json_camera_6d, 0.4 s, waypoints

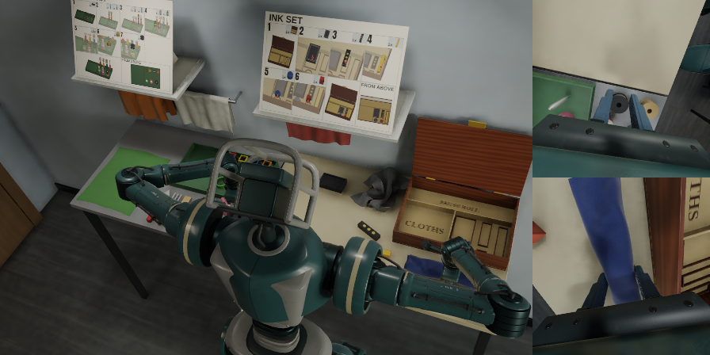R 567 290 1621, 24 45 86, 35 -87 35, 47. L -64 99 1821, 28 67 69, -39 74 -55, 29. Base. Camera 1512, -15 -65 -75
{"right": {"position": [0.567, 0.290, 1.621], "rotation": [-0.905, -0.215, 0.368, 0.349, -0.869, 0.350], "gripper": 0.047}, "left": {"position": [-0.064, 0.099, 1.821], "rotation": [0.875, 0.117, -0.470, -0.394, 0.735, -0.551], "gripper": 0.029}, "base": [0.000, 0.000, 0.000]}

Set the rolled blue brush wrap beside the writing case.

{"right": {"position": [0.565, 0.299, 1.623], "rotation": [-0.906, -0.216, 0.363, 0.393, -0.745, 0.539], "gripper": 0.045}, "left": {"position": [-0.064, 0.099, 1.821], "rotation": [0.875, 0.117, -0.470, -0.394, 0.735, -0.551], "gripper": 0.029}, "base": [0.000, 0.000, 0.000]}
